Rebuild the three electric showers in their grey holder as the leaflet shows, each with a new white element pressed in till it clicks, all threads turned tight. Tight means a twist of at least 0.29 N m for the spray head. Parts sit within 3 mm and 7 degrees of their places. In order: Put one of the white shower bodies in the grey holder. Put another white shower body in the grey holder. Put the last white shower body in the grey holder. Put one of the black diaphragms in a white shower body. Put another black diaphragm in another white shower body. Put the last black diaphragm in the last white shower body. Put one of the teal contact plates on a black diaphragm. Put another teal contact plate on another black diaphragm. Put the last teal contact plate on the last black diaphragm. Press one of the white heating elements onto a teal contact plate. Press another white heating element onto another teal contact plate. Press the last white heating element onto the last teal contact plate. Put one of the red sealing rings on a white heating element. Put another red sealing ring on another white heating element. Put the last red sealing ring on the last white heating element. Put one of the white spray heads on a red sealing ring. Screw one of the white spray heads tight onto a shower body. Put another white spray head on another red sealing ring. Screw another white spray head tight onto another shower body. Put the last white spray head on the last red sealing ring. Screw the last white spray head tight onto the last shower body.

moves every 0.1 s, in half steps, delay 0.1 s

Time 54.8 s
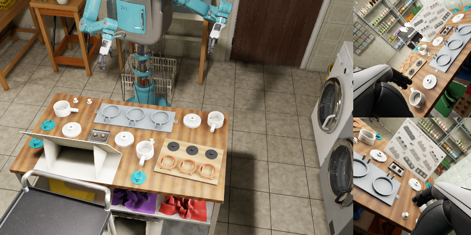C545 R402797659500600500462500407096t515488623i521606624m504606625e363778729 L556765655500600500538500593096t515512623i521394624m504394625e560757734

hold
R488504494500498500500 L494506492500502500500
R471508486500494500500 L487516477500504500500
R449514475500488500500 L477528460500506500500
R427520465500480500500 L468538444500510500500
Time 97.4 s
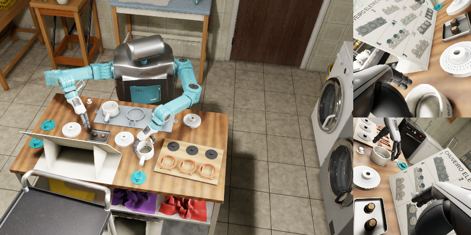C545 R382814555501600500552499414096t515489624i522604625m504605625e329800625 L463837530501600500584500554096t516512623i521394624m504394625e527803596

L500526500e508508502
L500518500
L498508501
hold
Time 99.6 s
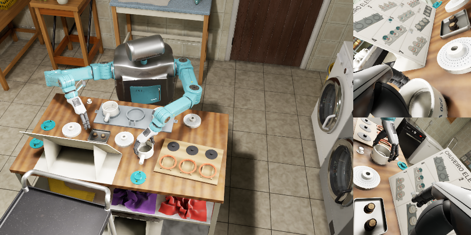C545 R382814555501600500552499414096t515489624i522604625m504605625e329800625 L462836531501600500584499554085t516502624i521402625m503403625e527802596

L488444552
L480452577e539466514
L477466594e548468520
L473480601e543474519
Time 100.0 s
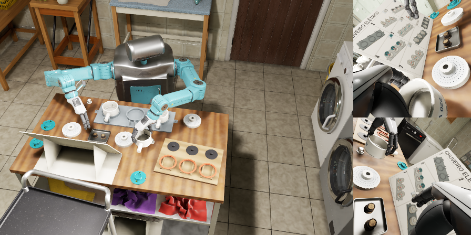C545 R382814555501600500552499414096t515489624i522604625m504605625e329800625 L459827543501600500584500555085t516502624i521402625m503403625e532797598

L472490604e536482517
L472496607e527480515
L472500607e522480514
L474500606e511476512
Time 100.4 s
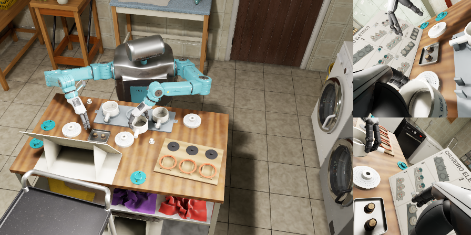C545 R382814555501600500552499414096t515489624i522604625m504605625e329800625 L453825568501600499584500555085t516502624i521402625m503403625e541790603

L472502607e505474511
L472506604e497472509
L474514596
L479518585
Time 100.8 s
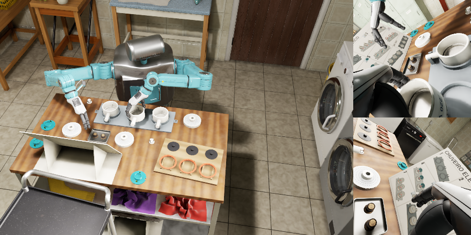C545 R382814555501600500552499414096t515489624i522604625m504605625e329800625 L447827589501600499584500555085t516502624i521402625m503403625e540785605

L484524562501502502500
L491524536
L496516515
L498506504
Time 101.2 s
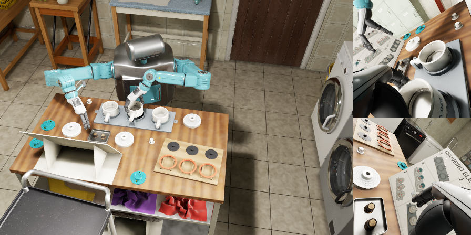C545 R382814555501600500552500414096t515489624i522604625m504605625e329800625 L445831598500600500584500554085t516502624i521402625m503403625e539785604

hold
hold
L501508502
L502518503
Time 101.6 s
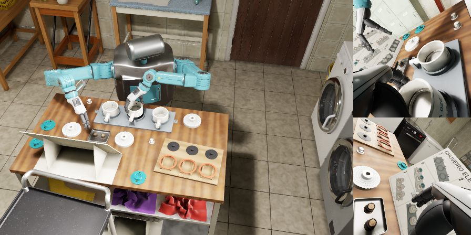C545 R382814555501600500552499414096t515489624i522604625m504605625e329800625 L445832599500600500584500554085t516502624i521402625m503403625e539785604

L504524502
L503524501
L500524500
L500520500e496504498
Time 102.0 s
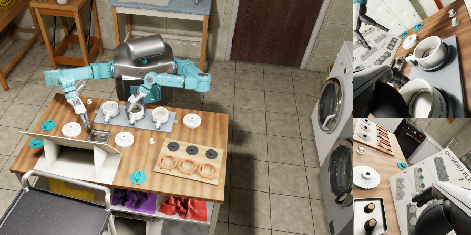C545 R382814555501600500552499414096t515489624i522604625m504605625e329800625 L445837599500600500584500554085t516502624i521402625m503403625e539788603

L500512500e497500499
L500504500e500500500
Le498498501
hold
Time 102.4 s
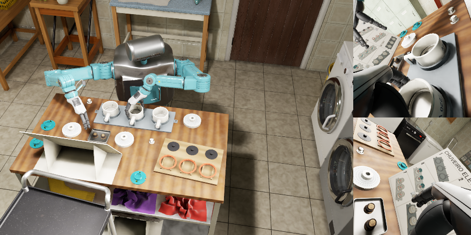C545 R382814555501600500552499414096t515489624i522604625m504605625e329800625 L445839599500600500584500554085t515502624i521402625m503403625e539788603

hold
hold
Ri499501500m500493500
Rt500499500i497501500m500474495
Ri495501499m501449476
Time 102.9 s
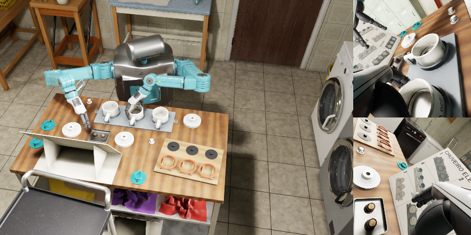C545 R382814555500600500552499414096t515489624i521605625m504596625e329800625 L445839599500600500584500554085t515502624i521402625m503403625e539788603

Rt500498499i495501499m502447454
Rm502466459
hold
Rm501497492
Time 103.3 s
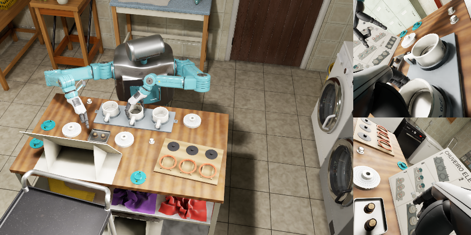C545 R382814555501600500552499414070t515488623i516602625m506544580e329800625 L445839599500600500584500554085t515502624i521402625m503403625e539788603

Rm500499494
hold
hold
hold
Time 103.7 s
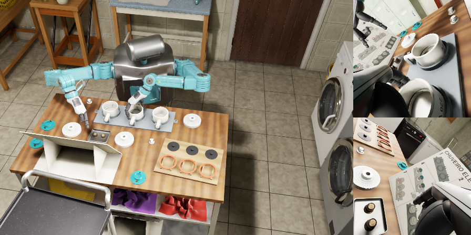C545 R382814555501600500552499414070t515488623i516603625m506543574e329800625 L445839599500600500584500554085t515502624i521402625m503403625e539788603

hold
hold
hold
hold
hold
hold
hold
hold
L500500500
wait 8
Lt500484501i499511501m501505500
Lt499500500i500501500m500501500
Lt500501500i500499500m500499500
Lt500501500i500498500m500498500
Lt500501500i500498500m500497500
Lt500501500i500498500m500497500
Lt501506499i500496499m500494500
Li500495499
Lt500504500m501497500
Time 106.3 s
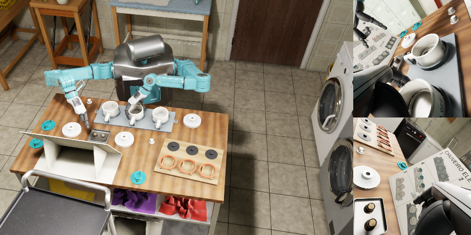C545 R382814555501600500552499414071t515488623i516604624m506543574e329800625 L445839599500600500584500554096t515508623i521397624m503397625e539788603

Li500499500
Li500502501
hold
hold
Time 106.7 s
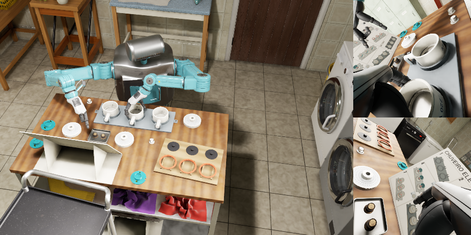C545 R382814555501600500552499414071t515488623i516604624m506543574e329800625 L445839599500600500584500554096t515511623i521395624m504395625e539788603

hold
R512502499t500512502i500493501 L500490500
R529506497t500517502i500488501 L500474500
R553510492t500517501i500488500 L503456501500498500500
R575514489t500513500 L506444498500496500500
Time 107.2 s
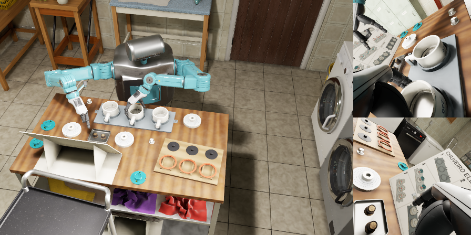C545 R386815555501600500552499414054t515499625i516594627m506543574e331799622 L445835599500600500584500554096t515511623i521395625m504395625e539785604

R594516488t500512500i500493499 L525438490500494500500
R603520487t500514500i500489500 L551442479500492500500
R606520485500498500500t500514500i500487500e552478442 L577456471500490500500
R606520485t500511500i500488500 L594474464500488500500
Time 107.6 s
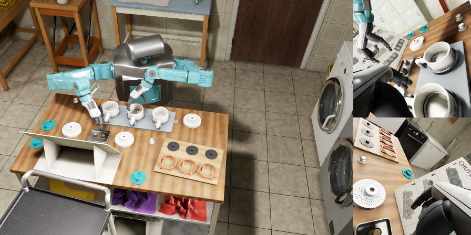C545 R406819552500600500552500415033t515515624i516583625m506543574e340796610 L453823596500600500581500558096t515511623i521395625m504395625e548783609

R607518486t500507500i500489500 L600486462500486500500e582516545
R607520486t500503499i500494499m500500499 L604492460502484499500e577518549
R606518485t500498500i499499500m500501500 L604494460501484497500
R606520485t500498500i499500500 L604494460499484498500
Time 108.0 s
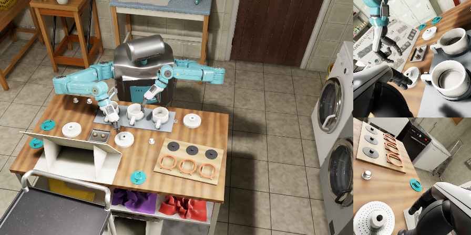C545 R426822550500600500553500415019t515524624i516572625m506543574e350794601 L471820589499600500576500565096t515511623i521395625m504395625e561786616

R606520485500498500500t501509498i501490498m500500499e586488455 L604494460500484500500
R606520485t500501500i500499500m500499500 L604492460500482500500
R606518485t500504500i500496500 L605494461501482497500
R606520485t501512498i501489498m500500498 L604494460501482497500
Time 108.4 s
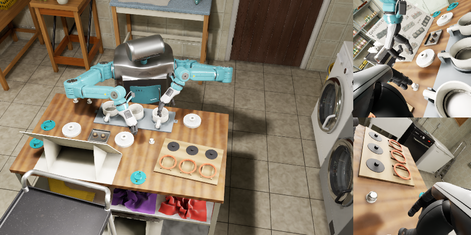C545 R452827546500600501553501415014t516526623i516568624m506543574e373792590 L496818580499600500566501575096t515511623i521395625m504395625e576793629

R607520486t500502500i500498500m500501500 L604494460500482500500e532516543
R606520488497498499500t499496501i499503501e599500485 L604492460500482500500e527512539
R605520486i499508502m500500502e599502492 L604492460499482498500e518514534
R606520485e608508498 L602494461499482498500e515510526
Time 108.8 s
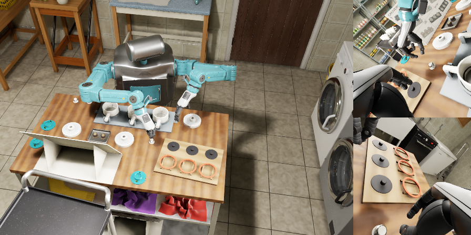C545 R472831544499600501554501416009t516530623i516565625m506544573e390793586 L516817572499600500557500582096t515511623i521395625m504395625e581796636

R602524485t500498500e607516504 L602494461499484498500
R593524487e598516512 L604492460500484500500
R575522489 L604494460500484500500
R553522492 L604494460499486498500
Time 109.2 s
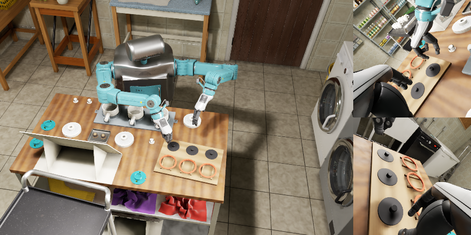C545 R495836540500600500554501416016t515524624i515569626m506543574e416796588 L541815563499600500545500589096t515511623i521395625m504395625e583798641

R530518494 L599494463499488498500
L591494463499488498500
L576494469499490498500
L557496477501494497500
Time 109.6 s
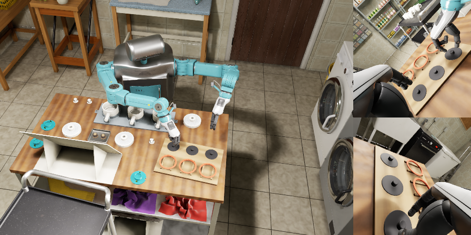C545 R501839540500600500554500416017t515524624i515569626m506543574e421798589 L561814555499600500537500593096t515511623i521395625m504395625e583798639

R500500500 L534498486
L514500495499498498500
hold
hold
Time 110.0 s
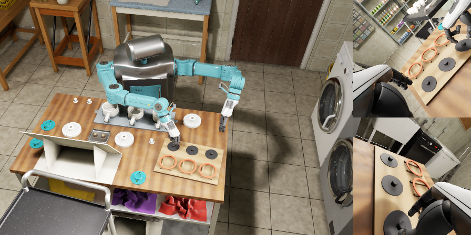C545 R501839540500600500554500416017t515524624i515569626m506543574e421798589 L567814553500600500535500594096t515511623i521395625m504395625e582798638

hold
R499514498
R497526499
R497528499
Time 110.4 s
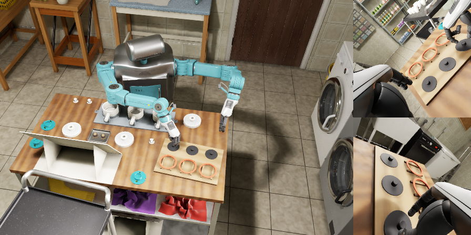C545 R501840539500600500554500416017t515524624i515569626m506543574e420799589 L567814553500600500535500594096t515511623i521395625m504395625e582798638

R499520498
R499510498
R500504500
hold
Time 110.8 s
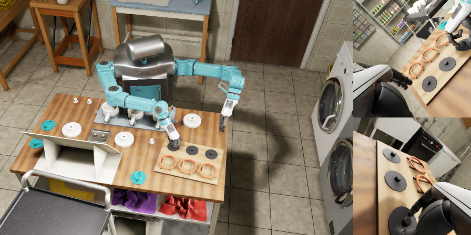C545 R500844539500600500554500416017t515524624i515569626m506543574e420800589 L567814553500600500535500594096t515511623i521395625m504395625e582798638

Rt500503500i499497500
Rt500509500i500491500
Rt500502500i500497500
Rt501506499i501493498m500500499
Rt500503500i500495500m500501500
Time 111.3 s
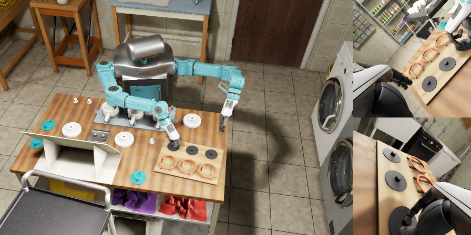C545 R500844539500600500554500416008t515530624i515563626m506543574e420801589 L567814553500600500535500594096t515511623i521395625m504395625e582798638

Rm500501500
Rt500500501i500497501
Rt500502499i500498498m500499500
Rt501507498i501494497m500499497
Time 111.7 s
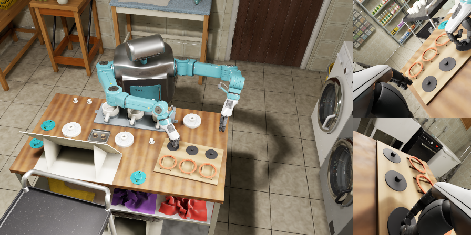C545 R500844539500600500554500416006t515531625i515560626m506544574e420800589 L567814553500600500535500594096t515511623i521395625m504395625e582798638

Rt501511496i502491496
R500498500m500500497
R500484500500498500500t501511497i502490497m500500497
R497466502500494500500m500500497
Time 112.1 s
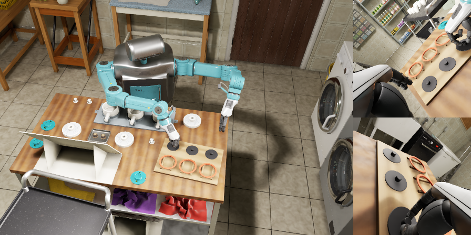C545 R500844539500600500554500416003t515533624i516559625m506544571e420800589 L567814553500600500535500594096t515511623i521395625m504395625e582798638

R482450513500490500500m500500497
R464440525500484500500m500500497
R441444541502478499500e416466488
R424456552502474499500m500500497
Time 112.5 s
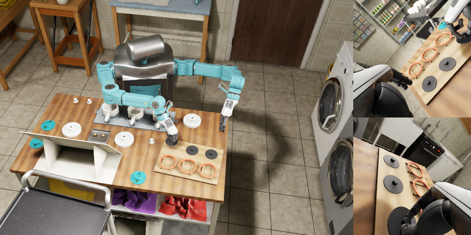C545 R495833543500600499562499421003t516533624i516559625m506544568e409794587 L567814553500600500535500594096t515511623i521395625m504395625e582798638

R413474560501470502500
R408484564501468502500m500500497
R406492565503466501500
R409496565503464501500e391512515
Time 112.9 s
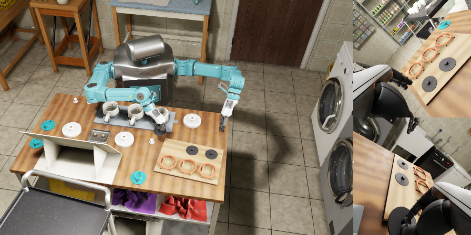C545 R479828554500600499575499434003t516533624i516559625m507544565e391793586 L567814553500600500535500594096t515511623i521395625m504395625e582798638

R409496565503462501500m500501498
R409496565501462502500
R406498565501462502500
R409498565503460501500
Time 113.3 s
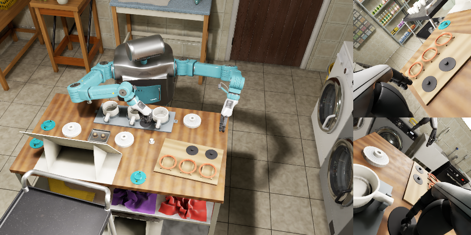C545 R460827568501600499590499456003t516533624i516559625m507545563e369797590 L567814553500600500535500594096t515511623i521395625m504395625e582798638

R409498565504460502500
R408498564502462503500e422516549
R408498564503464501500
R407496567503466501500
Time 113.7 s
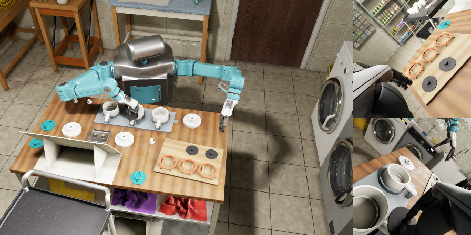C545 R438826583500600499599500486003t516533624i516559625m507545562e346803602 L567814553500600500535500594096t515511623i521395625m504395625e582798638

R407498567503466501500
R410500563501468502500
R415502559501472502500
R424506555504478502500
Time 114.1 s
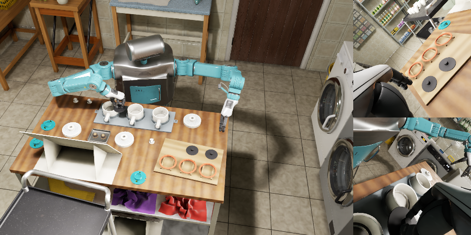C545 R419826596501600499600499509003t516533624i516559625m507545562e333807617 L567814553500600500535500594096t515511623i521395625m504395625e582798638

R442510543504484502500
R461512527501490502500
R480510514501494502500 L502500499
R493504505
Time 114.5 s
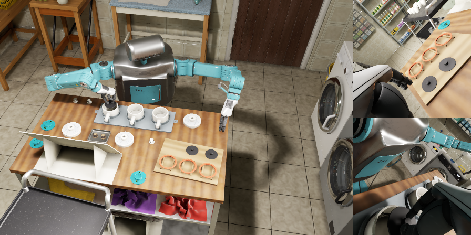C545 R408828604500600499598500519003t516533624i516559625m507545562e327809626 L567814553500600500535500594096t515511623i521395625m504395625e582798638

hold
hold
R501514494
R502528492
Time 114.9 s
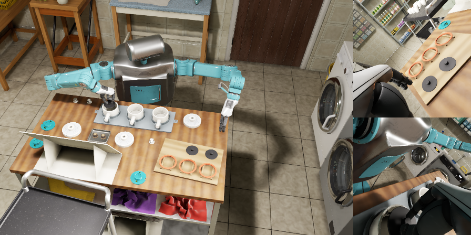C545 R408828604500600500598500520003t516533624i516559625m507545562e327809626 L567814553500600500535500594096t515511623i521395625m504395625e582798638

R501536494
R500538500
R499538503t502509497
R501536504
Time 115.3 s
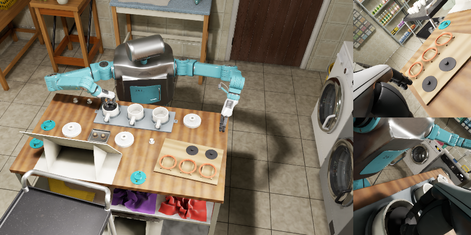C545 R408835604500600500598500520003t516533624i516559625m507545562e327811628 L567814553500600500535500594096t515511623i521395625m504395625e582798638

R501534504
R500530500
R500518500
hold
